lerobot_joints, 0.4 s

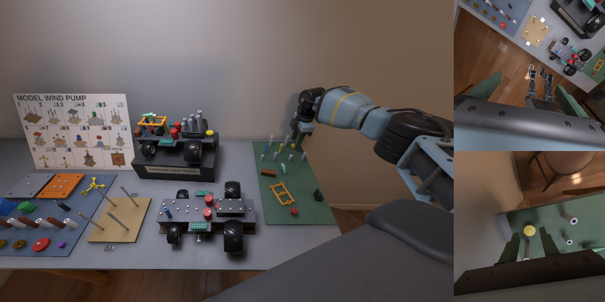R joints 105 49 -88 49 -92 80 -70, 602 -511 49, 0 0 -100, -94 33 0, 41. L joints 158 46 -84 105 -50 114 -110, 367 225 464, 0 0 -100, 0 -100 0, 110. Torso joints 408. Base. Head -20 45. Camera 189 -28 536, 67 -24 -71, -34 -94 0
{"right_j1.pos": 104.8, "right_j2.pos": 48.8, "right_j3.pos": -87.9, "right_j4.pos": 49.3, "right_j5.pos": -91.7, "right_j6.pos": 80.0, "right_j7.pos": -70.1, "right_grip.pos": 37, "left_j1.pos": 157.5, "left_j2.pos": 46.2, "left_j3.pos": -83.8, "left_j4.pos": 105.3, "left_j5.pos": -50.1, "left_j6.pos": 114.4, "left_j7.pos": -110.3, "left_grip.pos": 100, "t1.pos": 408.0, "forward.pos": 0.0, "left.pos": 0.0, "turn_left.pos": 0.0, "pan.pos": -20.0, "tilt.pos": 45.0}

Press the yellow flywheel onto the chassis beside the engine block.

{"right_j1.pos": 103.4, "right_j2.pos": 48.6, "right_j3.pos": -87.8, "right_j4.pos": 48.8, "right_j5.pos": -91.5, "right_j6.pos": 78.6, "right_j7.pos": -70.4, "right_grip.pos": 37, "left_j1.pos": 157.5, "left_j2.pos": 46.2, "left_j3.pos": -83.8, "left_j4.pos": 105.3, "left_j5.pos": -50.1, "left_j6.pos": 114.4, "left_j7.pos": -110.3, "left_grip.pos": 100, "t1.pos": 408.0, "forward.pos": 0.1, "left.pos": 0.0, "turn_left.pos": 0.0, "pan.pos": -19.9, "tilt.pos": 44.9}
